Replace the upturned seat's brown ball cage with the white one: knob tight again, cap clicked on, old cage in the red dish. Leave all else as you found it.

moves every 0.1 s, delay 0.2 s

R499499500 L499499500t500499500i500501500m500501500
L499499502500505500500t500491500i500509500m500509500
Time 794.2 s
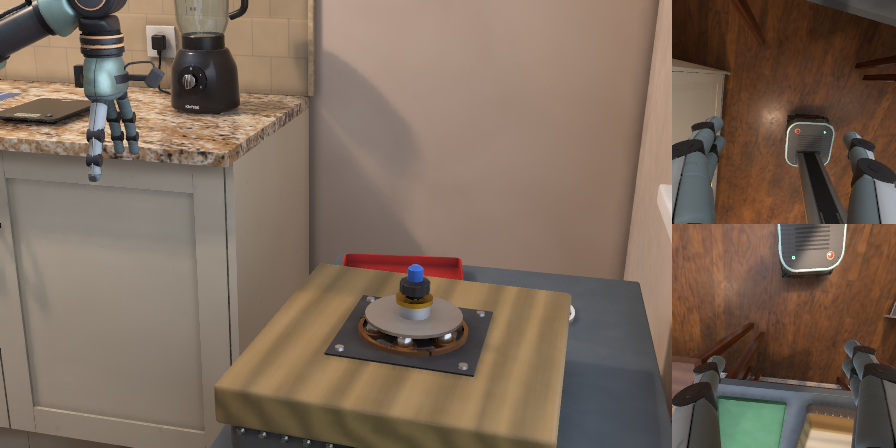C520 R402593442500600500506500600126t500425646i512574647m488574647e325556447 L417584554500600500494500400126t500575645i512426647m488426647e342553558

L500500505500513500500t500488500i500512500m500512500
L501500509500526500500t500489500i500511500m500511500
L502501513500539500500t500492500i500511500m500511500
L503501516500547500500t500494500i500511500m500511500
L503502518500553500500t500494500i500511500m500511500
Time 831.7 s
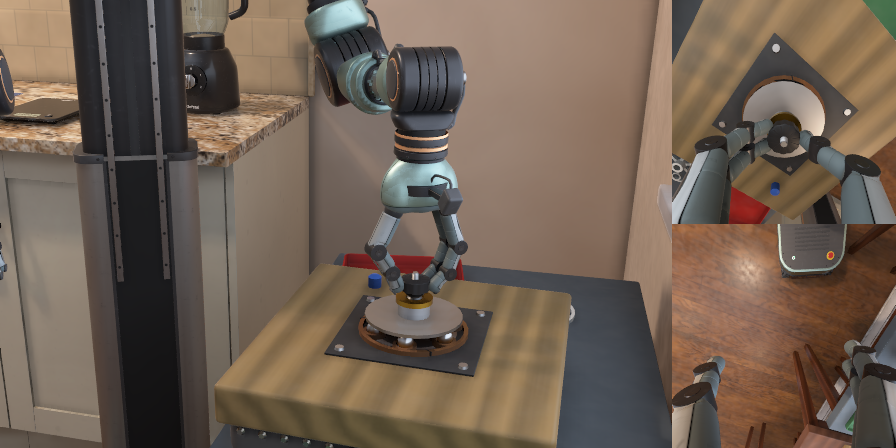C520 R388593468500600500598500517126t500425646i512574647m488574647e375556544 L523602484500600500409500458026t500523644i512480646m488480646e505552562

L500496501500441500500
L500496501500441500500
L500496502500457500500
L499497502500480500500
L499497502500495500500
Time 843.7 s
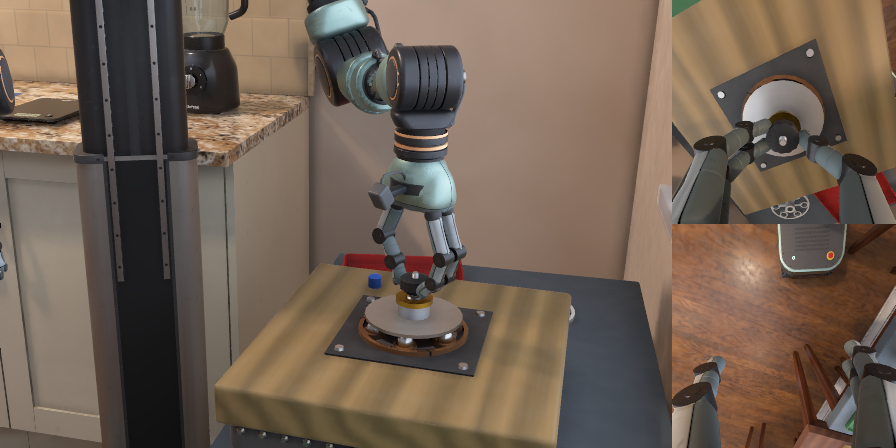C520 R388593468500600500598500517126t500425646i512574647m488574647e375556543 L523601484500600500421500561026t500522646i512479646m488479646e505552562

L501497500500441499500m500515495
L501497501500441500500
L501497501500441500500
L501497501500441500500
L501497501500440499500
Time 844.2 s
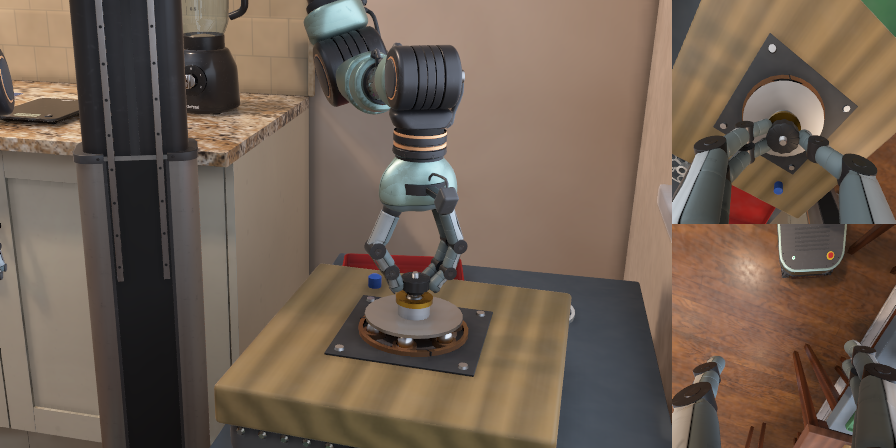C520 R388593468500600500598500517126t500425646i512574647m488574647e375556543 L522601484500600500408500461026t500522646i512479646m488480646e504552562

L501496501500440499500
L501496502500444500500
L500498502500464500500
hold
hold
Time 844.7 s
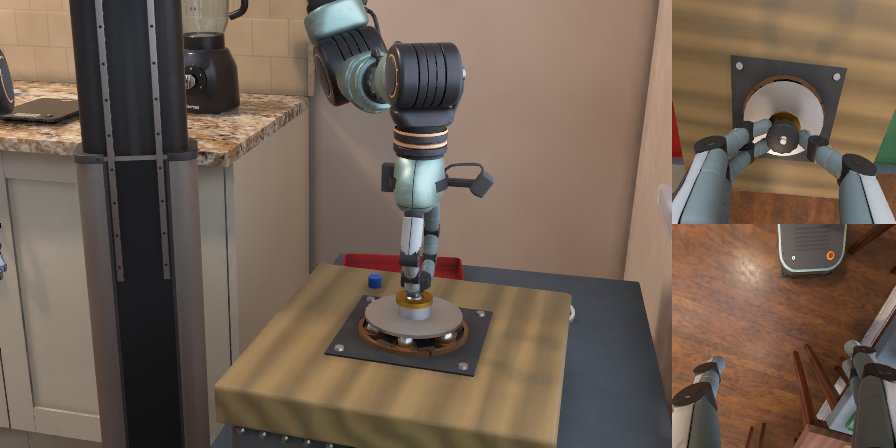C520 R388593468500600500598500517126t500425646i512574647m488574647e375556544 L523600484500600500486500401026t500522646i512479646m488480646e505551561

L500499502500500500500
hold
L500498502
L500491502
L500482502
L501476505500502500500
L501477509500505500500
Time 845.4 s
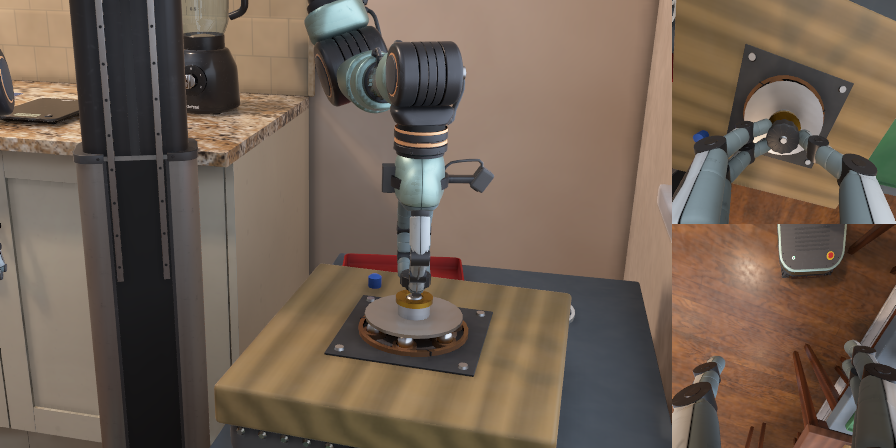C520 R388593468500600500598500517126t500425646i512574647m488574647e375556544 L523600484500600500498500400026t500522646i512479646m488480646e505551561

L503486520500512500500
L505497529500520500500
L508506539500528500500
L509512546500534500500
L509518549500537500500
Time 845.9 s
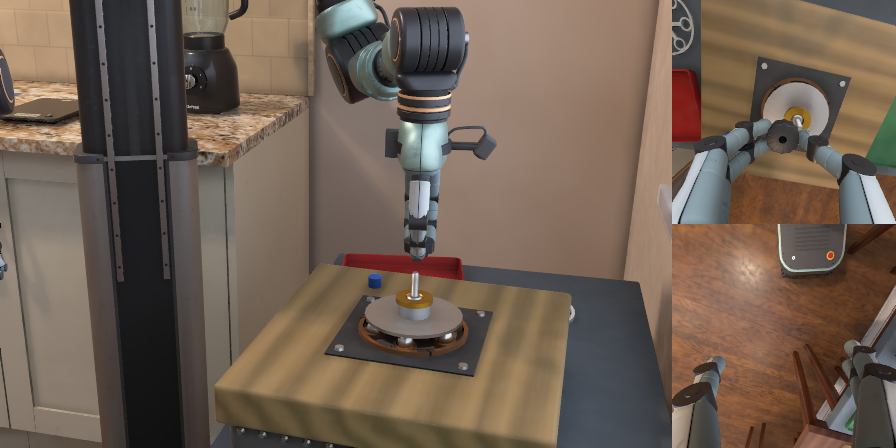C520 R388593468500600500598500517126t500425646i512574647m488574647e375556544 L524592491500600500482500402026t500522646i512479646m488480646e510551568

L509523547500537500500
L506528536500535500500
L504531523500533500500
L501531512501527500500
L499525504500520500500
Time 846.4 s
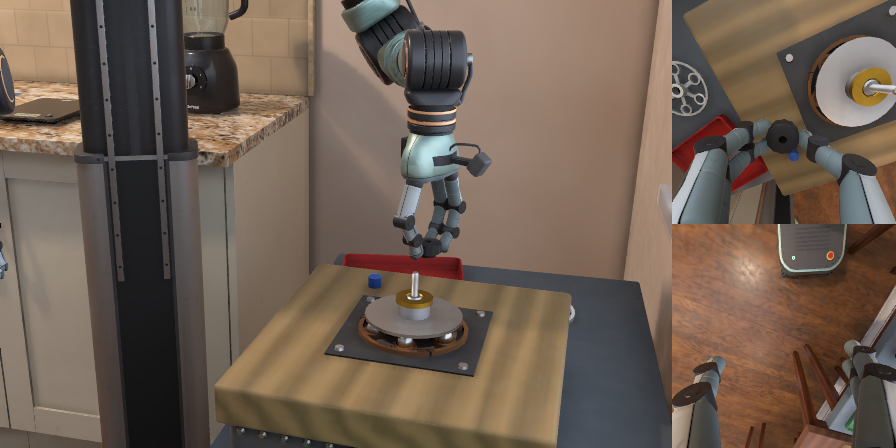C520 R388593468500600500598500517126t500425646i512574647m488574647e375556543 L529602513501600499428500430026t500522646i512479646m488479646e521548592

L498518501500512500500
L499511501500506500500
L499504501500502500500
hold
hold
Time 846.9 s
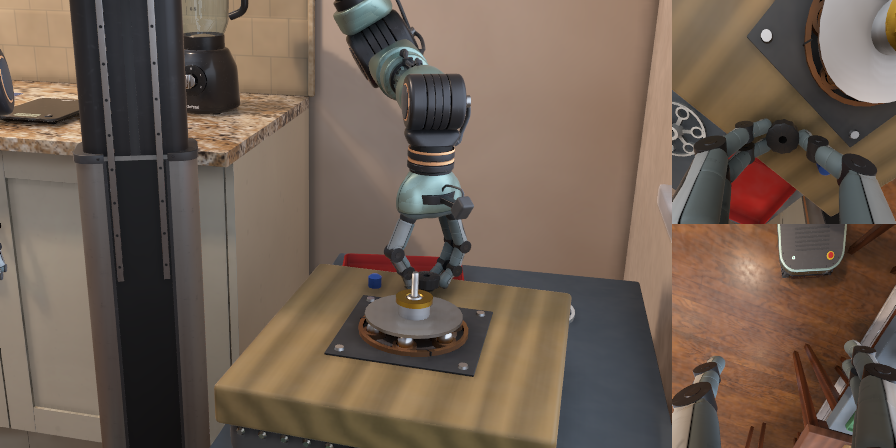C520 R388593468500600500598500517126t500425646i512574647m488574647e375556543 L529614516500600500410500457026t500522646i512479646m488479646e517550595

hold
Lt500484494i500512496m500512496
Lt500494498i500504499m500504499
Lt500501500i500499500m500499500
L500499501t500502500i500498500m500498500
L500499501500499500500t500503500i500497500m500497500
L500498501t500504500i500496500m500496500
L499491501500502500500t500512500i500489500m500488500
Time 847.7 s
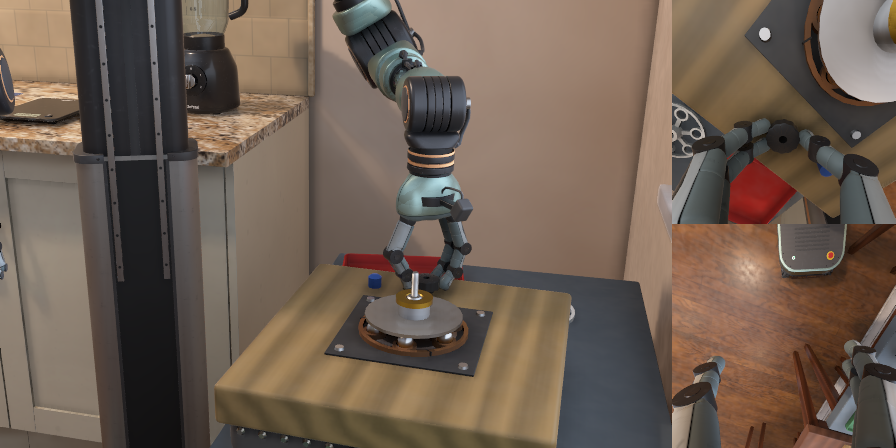C520 R388593468500600500598500517126t500425646i512574647m488574647e375556543 L529615516500600500410500457030t500524646i512477647m488478646e517550594

L499481500500505500500t500510500
L498468495500507500500
L496460487500508500500
L493461474500509500500
L491468462500510500500
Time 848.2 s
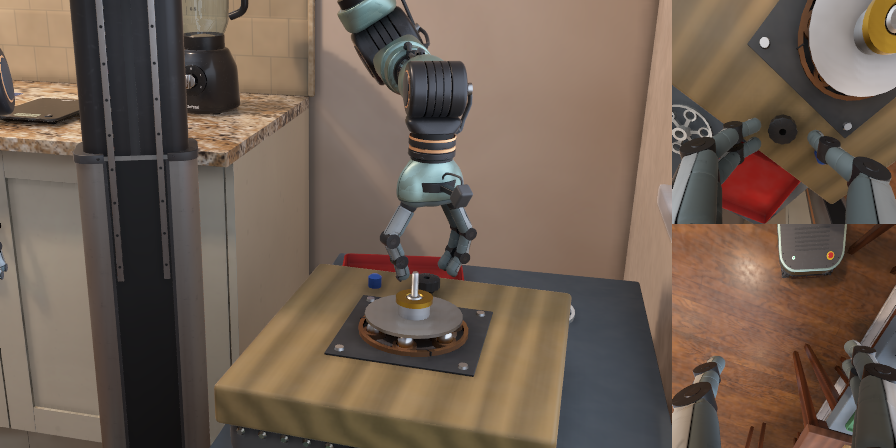C520 R388593468500600500598500517126t500425646i512574647m488574647e375556543 L529608515500600500408500462052t500535646i512466647m488466647e520548594

L489478454500510500500
L488485452500510500500
L489492457500508500500
L491496465500507499500
L494499478500505499500
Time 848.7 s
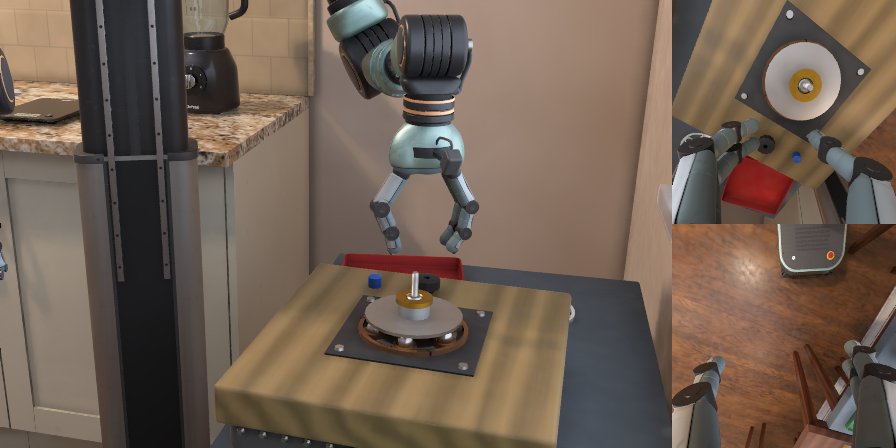C520 R388593468500600500598500517126t500425646i512574647m488574647e375556543 L525594496500600500402500478054t500536646i512465647m488465646e513551573

L496499486
L498499495499501500500
L499499499
hold
hold
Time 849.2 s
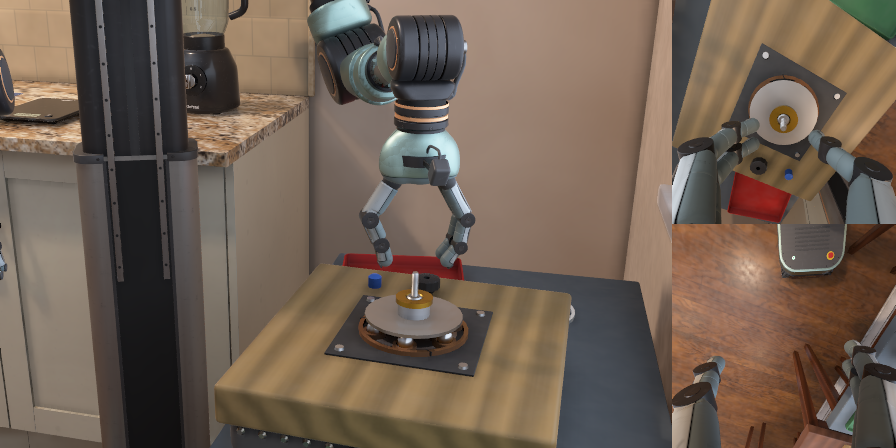C520 R388593468500600500598500517126t500425646i512574647m488574647e375556544 L522593484500600500401500485054t500536646i512465647m488465646e506551561

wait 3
L500499502
hold
L500499501
hold
hold
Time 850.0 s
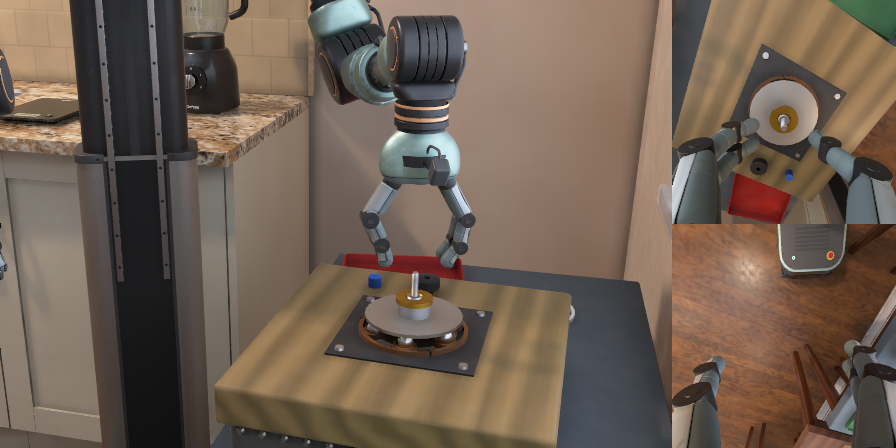C520 R388593468500600500598500517126t500425646i512574647m488574647e375556543 L523593484500600500401500485054t500536646i512465647m488465646e506551561

L499509501
L499520501
L499530502
L499531501
L499525501
L499517501
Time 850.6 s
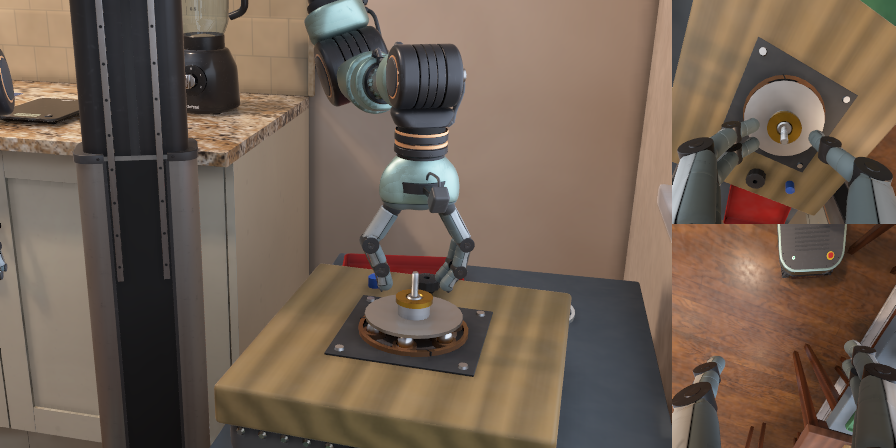C520 R388593468500600500598500517126t500425646i512574647m488574647e375556543 L523603484500600500401500485054t500536646i512465647m488465646e505551562

hold
L499501501
hold
L500500501
Lt500495500i500504500m500504500
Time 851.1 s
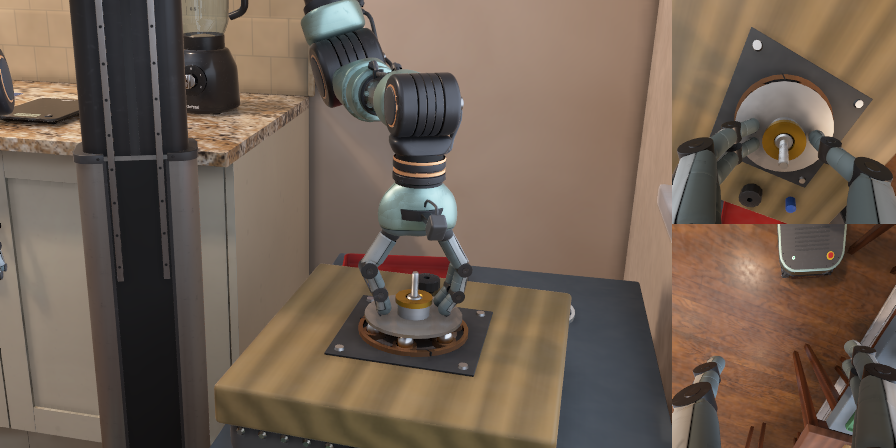C520 R388593468500600500598500517126t500425646i512574647m488574647e375556543 L523609484500600500401500485054t500536646i512465646m488465646e503552562

Li500505500m500505500
Lt500495500
Lt500494500i500505500m500505500
Li500505500m500505500
Lt500494500i500505500m500505500
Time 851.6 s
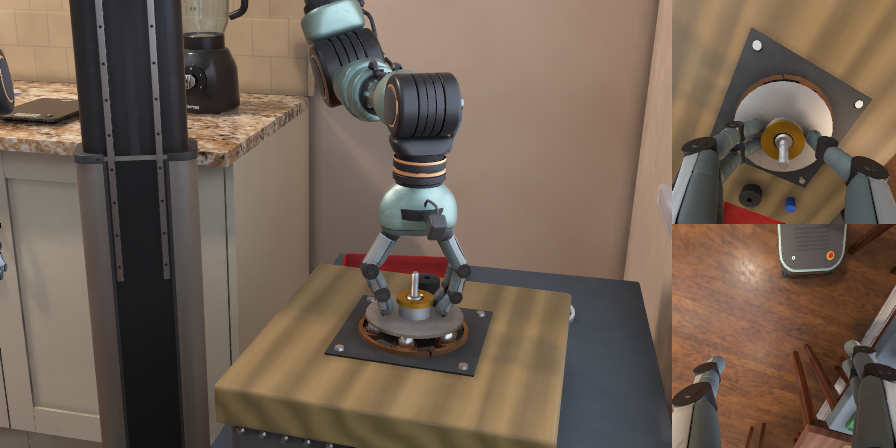C520 R388593468500600500598500517126t500425646i512574647m488574647e375556543 L523609484500600500401500485046t500532646i512469646m488469646e503552562

Lt500494499i500505500m500505500
Lt500494499i500505500m500505500
Lt500494500i500505500m500505500
Lt500501500i500499500m500504500
Lt500496499i500503499m500503499
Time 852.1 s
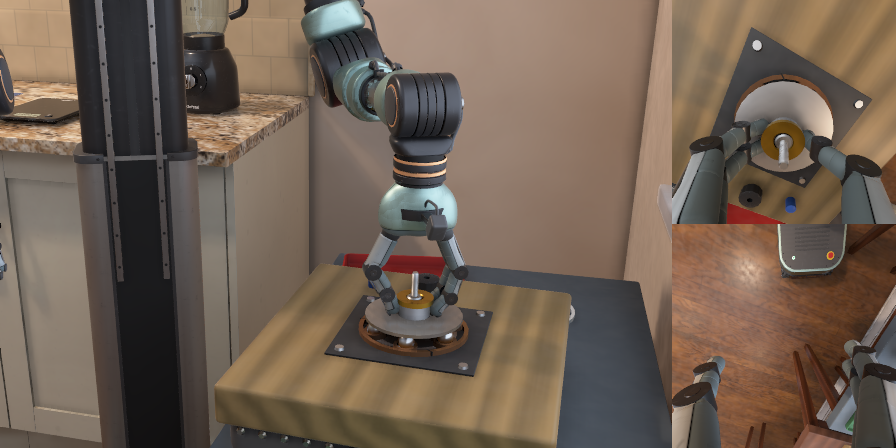C520 R388593468500600500598500517126t500425646i512574647m488574647e375556543 L523609484500600500401500485033t500526645i512476646m488476646e503552562

Lt500485495i500511497m500510497
Lt500475490i500518494m500516494
Lt500474488i500519493m500519493
L500499501t500474489i500519493m500519493
L500493501
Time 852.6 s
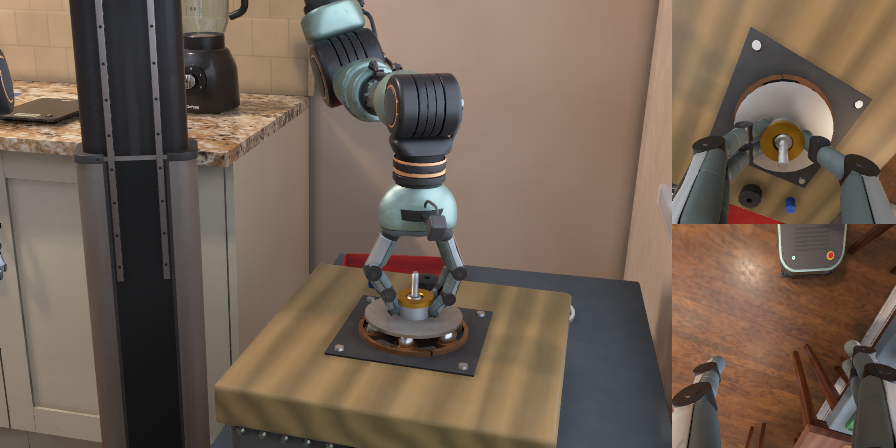C520 R388593468500600500598500517126t500425646i512574647m488574647e375556543 L523609484500600500401500485028t500523645i512479646m488479646e503552562

L500486501
L501474500
L500464501
L500461501
L501462503
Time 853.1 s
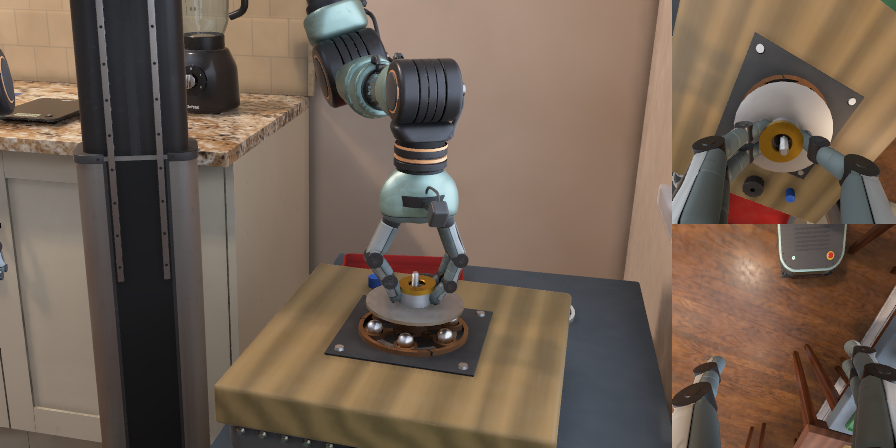C520 R388593468500600500598500517126t500425646i512574647m488574647e375556543 L523603484500600500401500485027t500523645i512479646m488479646e504552562

L509475509
L518487516
L528498525
L535501531
L538506534
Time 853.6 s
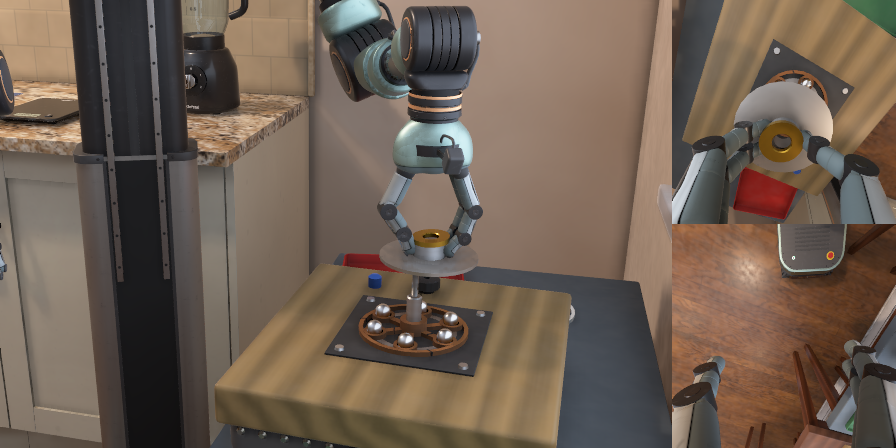C520 R388593468500600500598500517126t500425646i512574647m488574647e375556544 L528591488500600500401500485027t500522645i512479646m488479646e511550564

L539510534
L537513533
L535516532
L531523529
L525529523
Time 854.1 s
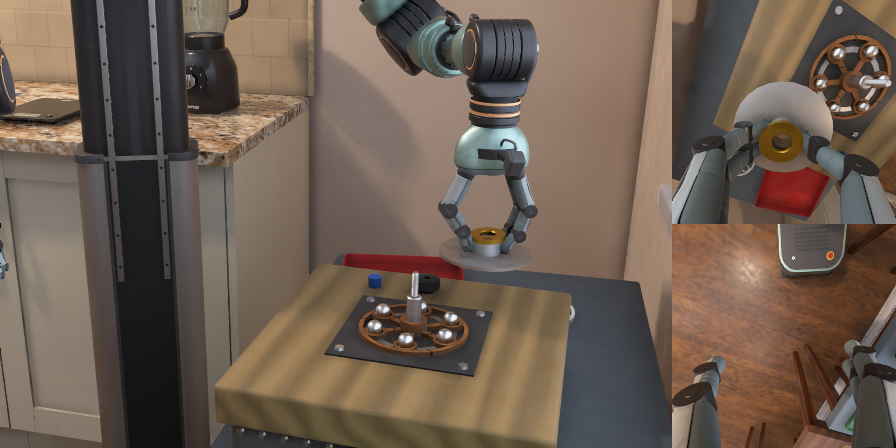C520 R388593468500600500598500517126t500425646i512574647m488574647e375556544 L548597505500600500401500485027t500522645i512478646m488479646e528542581

L515530515
L506527507
L499519502
L498510500
hold
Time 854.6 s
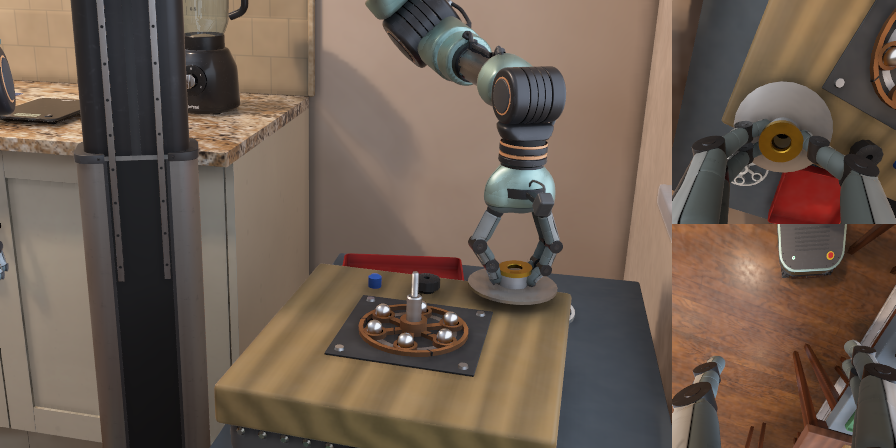C520 R388593468500600500598500517126t500425646i512574647m488574647e375556543 L558612513500600500401500485027t500522645i512478646m488479646e531540588

hold
L499498502
hold
L499499501t500481493i500515496m500515496
Lt500493498i500505499m500505499
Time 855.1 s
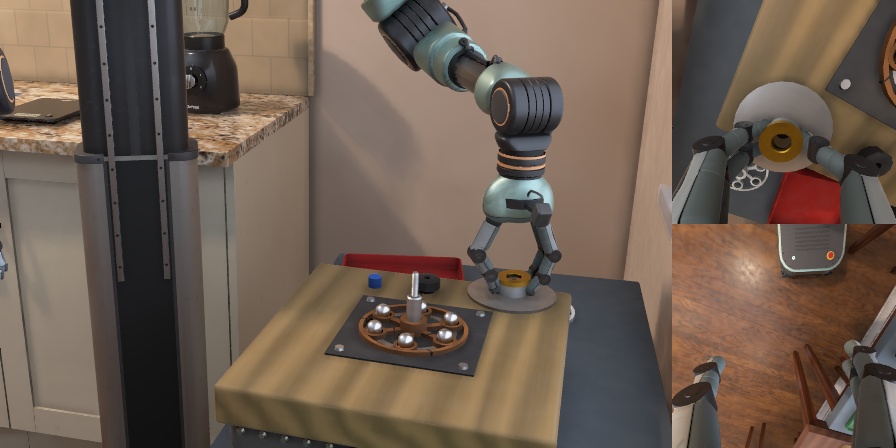C520 R388593468500600500598500517126t500425646i512574647m488574647e375556543 L557614513500600500401500485027t500522645i512478646m488479646e530541587

Lt500501500i500499500m500499500
L499499501500499500500t500502500i500498500m500498500
Lt500503500i500497500m500497500
Lt500503500i500496500m500496500
Lt500511500i500488500m500489500
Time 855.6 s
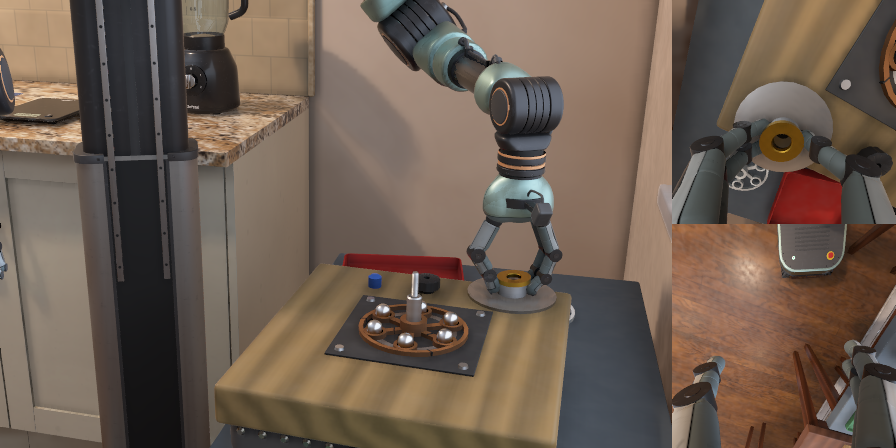C520 R388593468500600500598500517126t500425646i512574647m488574647e375556543 L557614513500600500401500485032t500525645i512476646m488476646e530541586

L499499501500499500500t500513500i500487500m500487500
Lt500508500i500488500m500488500
Lt500502500m500492500
L499498501i500496500
L498491501500501500500
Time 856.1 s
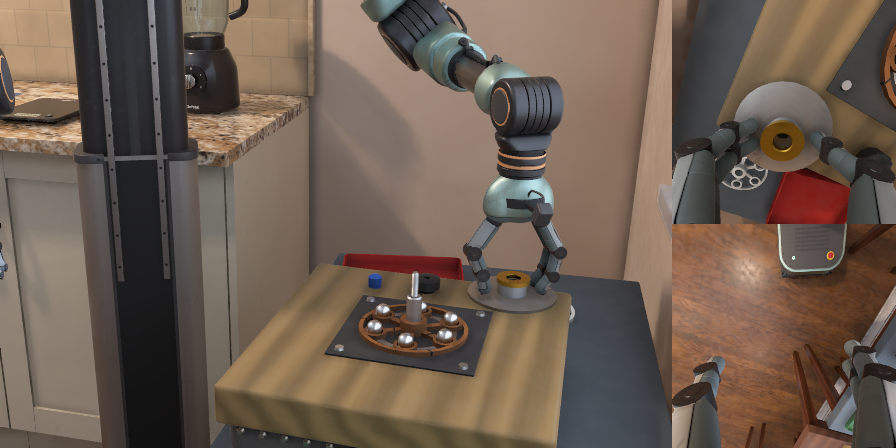C520 R388593468500600500598500517126t500425646i512574647m488574647e375556543 L557614513500600500401500484057t500537645i512463646m488463646e530541586

L498481500i500502500m500502500
L494470497500501500500i500504500m500504500
L487463491
L476466482
L466473473m500502500
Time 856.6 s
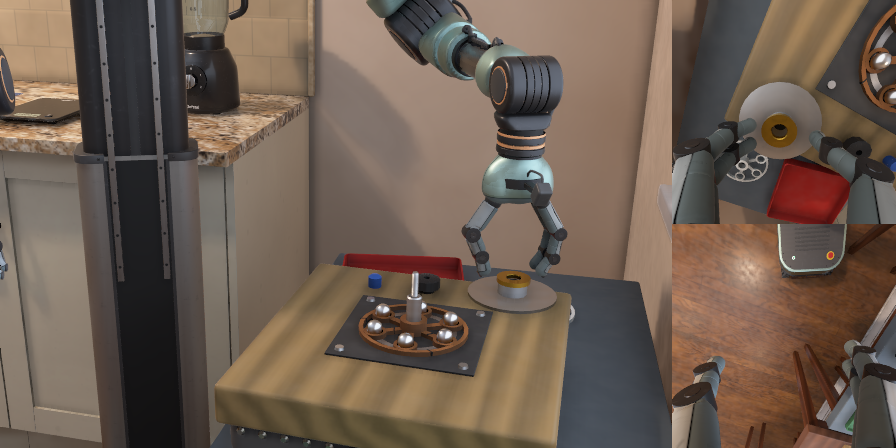C520 R388593468500600500598500517126t500425646i512574647m488574647e375556543 L556606512500600500401500485056t500536645i512463646m488463646e532539588

L460481468
L459484466
L458488467
L459491468
L464495473
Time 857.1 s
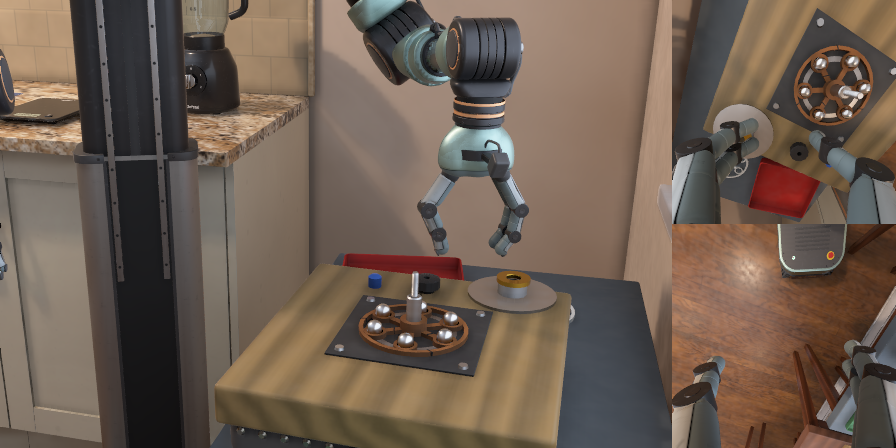C520 R388593468500600500598500517126t500425646i512574647m488574647e375556543 L539595497500600500401500485055t500536645i512464646m488465646e524545576

L471498478
L479499484
L487500491
L494499496
hold
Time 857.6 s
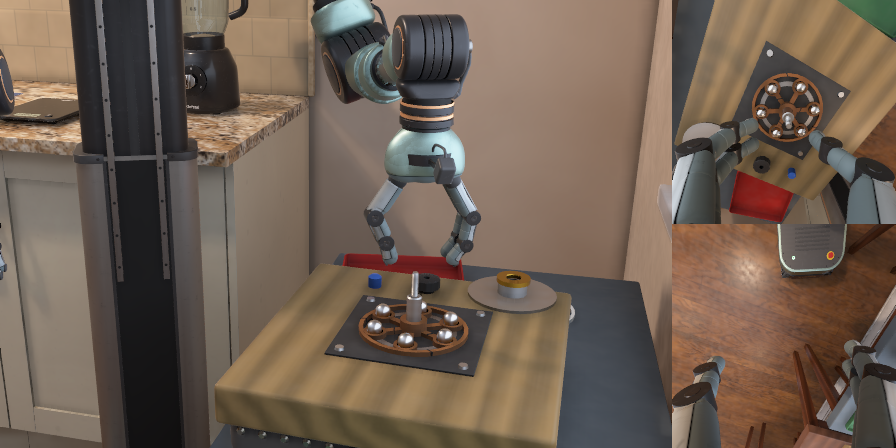C520 R388593468500600500598500517126t500425646i512574647m488574647e375556544 L524593485500600500401500485055t500536645i512464646m488465646e508550562

hold
hold
hold
L499506501500507500500t500496500i500504500m500504500
L499514502500516500500t500493501i500506501m500506501
L499522502500525500500t500493500i500505500m500505500
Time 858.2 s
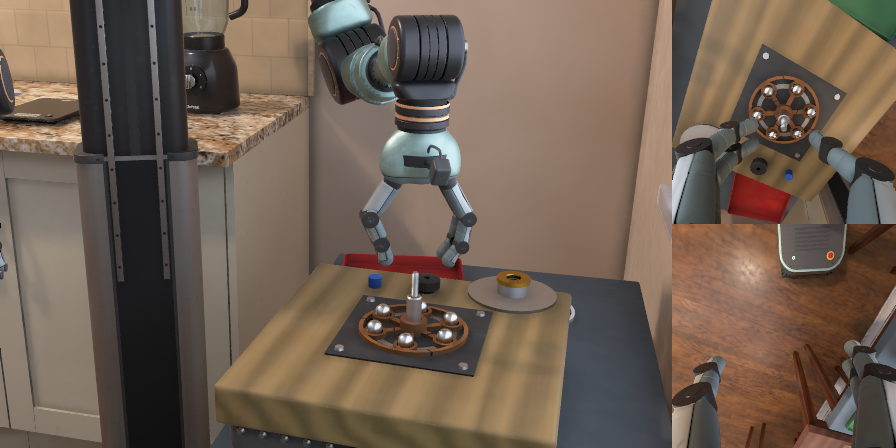C520 R388593468500600500598500517126t500425646i512574647m488574647e375556544 L523593484500600500401500486054t500536645i512464646m488465646e506551561

L499528502500529500500t500498500i500502500m500502500
L499532501499523500500t500496500i500505500m500505500
L498533501499513500500
L499526501t500497500i500502500m500502500
L499516501t500487497i500510498m500510498
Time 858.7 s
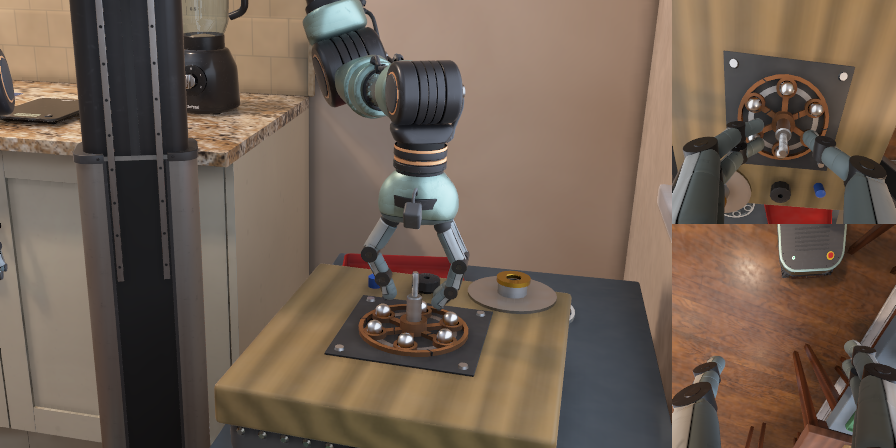C520 R388593468500600500598500517126t500425646i512574647m488574647e375556543 L523607484500600500403500525040t500528645i512471647m488472647e504552562

L499506501t500499500i500502500m500501500
Lt500503500
L500500501t500506501i500497501
L500500501t500503501i500497501m500496501
Lt500498501i500502501m500501501
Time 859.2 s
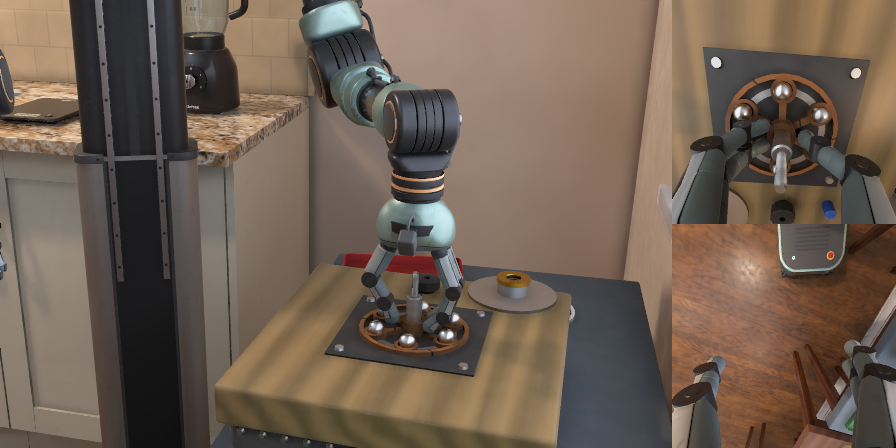C520 R388593468500600500598500517126t500425646i512574647m488574647e375556543 L522613484500600500404500527031t500525645i512477646m488477646e502552562

Lt500495500i500504500m500504500
Lt500494499i500504500m500504500
Lt500494500i500505500m500505500
Lt500499500i500505500
Lm500504500
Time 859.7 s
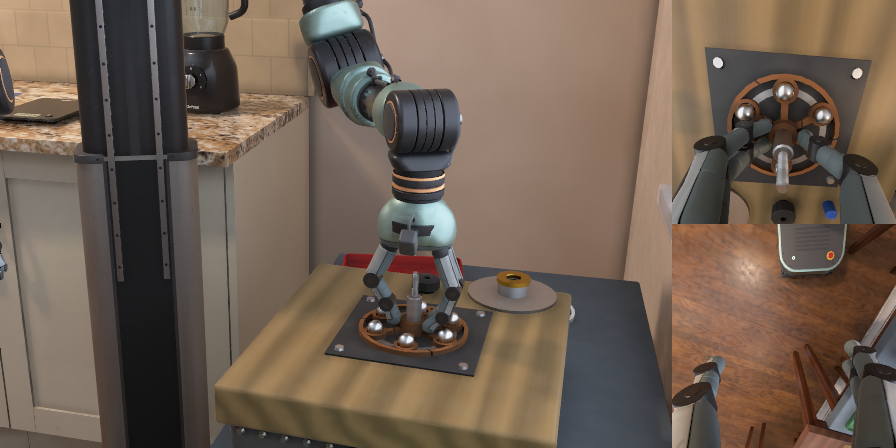C520 R388593468500600500598500517126t500425646i512574647m488574647e375556543 L523613484500600499404500527027t500523646i512479646m488479646e502552562

Lt500495498i500502499m500502499
Lt500488496i500506498m500505498
Lt500482494i500510497m500509497
Lt500482493i500511496m500511496
Li500512496
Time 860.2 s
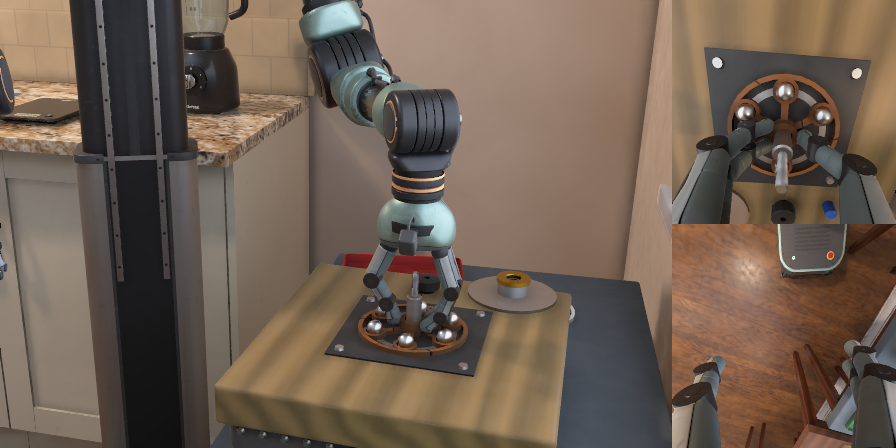C520 R388593468500600500598500517126t500425646i512574647m488574647e375556543 L522613484500600499404500527023t500521645i512481646m488481646e502553562

L500496501
L500492501
L500486501
L499481501
L499470501
L499460501
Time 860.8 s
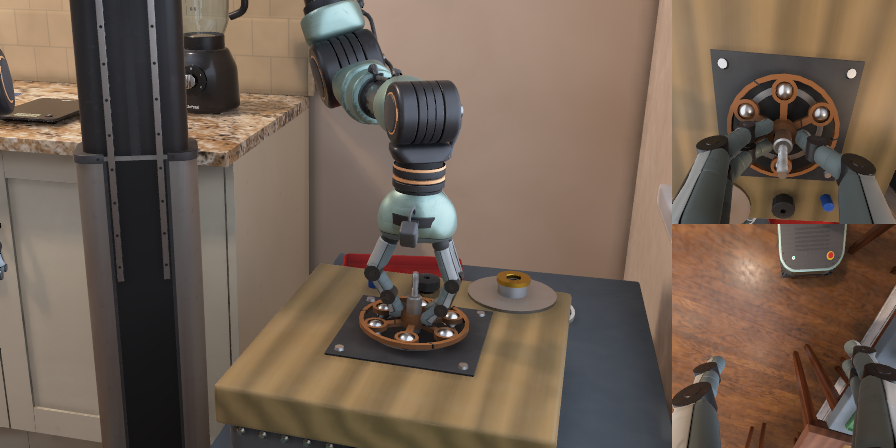C520 R388593468500600500598500517126t500425646i512574647m488574647e375556543 L523610484500600500404500527022t500520645i512481646m488481646e503552562

L500458502
L498464505
L496476515
L492489527
L488499542
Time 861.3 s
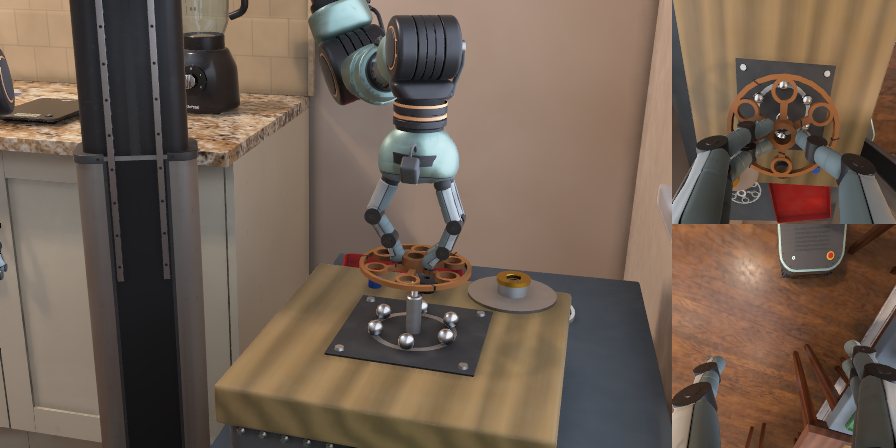C520 R388593468500600500598500517126t500425646i512574647m488574647e375556543 L522592486500600499404500527022t500520645i512481646m488481646e506551562

L485502552
L485505556
L486508557
L491510556
L496511557
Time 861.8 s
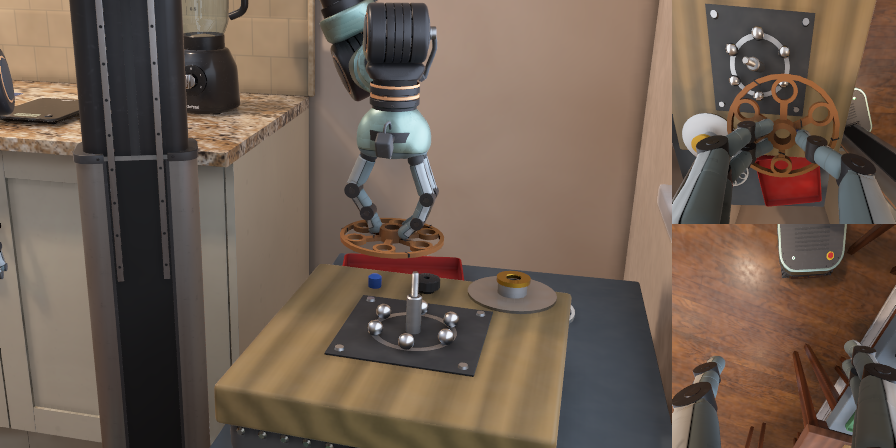C520 R388593468500600500598500517126t500425646i512574647m488574647e375556543 L516592509500600499404500527022t500520645i512481646m488481646e511553584

L501511557
L503511557
L505510552
L507508543
L509510539
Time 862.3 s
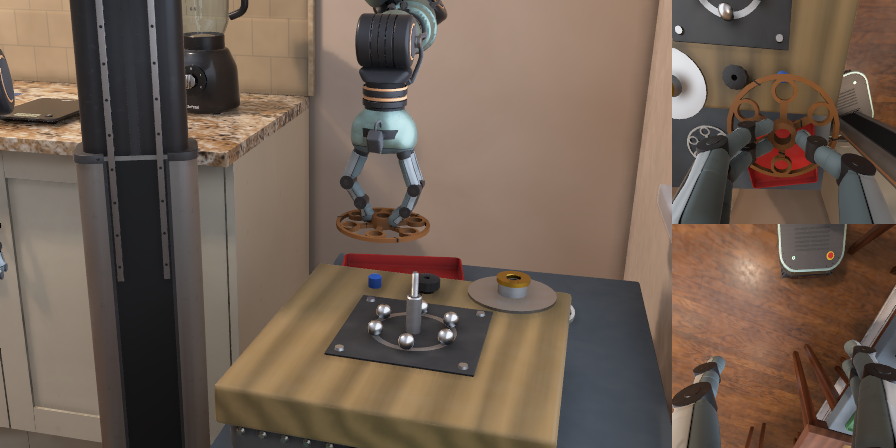C520 R388593468500600500598500517126t500425646i512574647m488574647e375556543 L515598538500600499404500527022t500520645i512481646m488481646e528536614

L510519537
L512530539
L513538538
L512540535
L509537531
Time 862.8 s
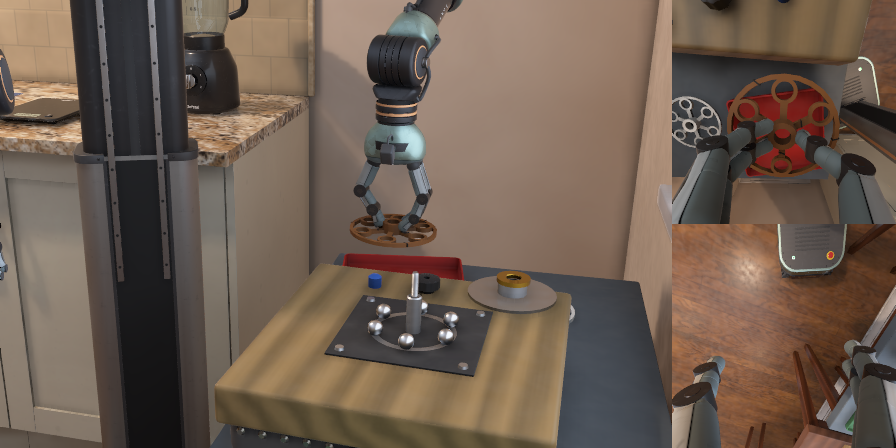C520 R388593468500600500598500517126t500425646i512574647m488574647e375556543 L521609558500600500404500526022t500520645i512481646m488481646e546507619

L507532526
L505522517
L502513509
L501505504
L500501502
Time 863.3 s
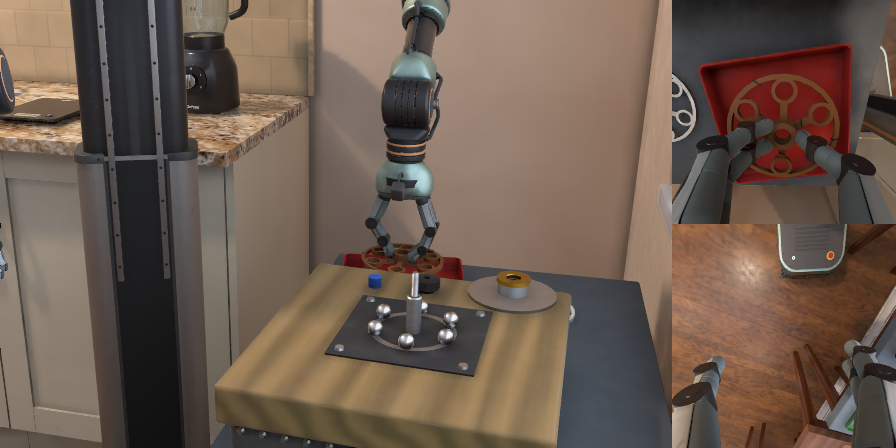C520 R388593468500600500598500517126t500425646i512574647m488574647e375556543 L526626571500600500404500526022t500520645i512481646m488481646e534516631

hold
hold
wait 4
Lt500485494i500513495
L498499500
hold
